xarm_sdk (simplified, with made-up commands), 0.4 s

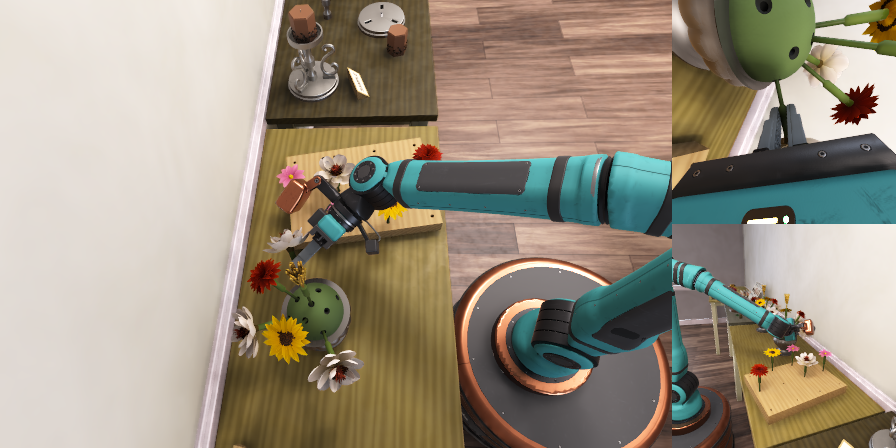R 684 45 159, 58 71 -39, -5 51 86, 10. Base. Camera 484 285 888, 18 -42 -89, -97 -22 -9
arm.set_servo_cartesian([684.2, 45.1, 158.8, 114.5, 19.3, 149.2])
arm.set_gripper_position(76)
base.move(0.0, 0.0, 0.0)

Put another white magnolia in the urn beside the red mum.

arm.set_servo_cartesian([678.1, 54.4, 153.7, 114.5, 19.2, 149.4])
arm.set_gripper_position(0)
base.move(0.1, -0.2, 0.0)
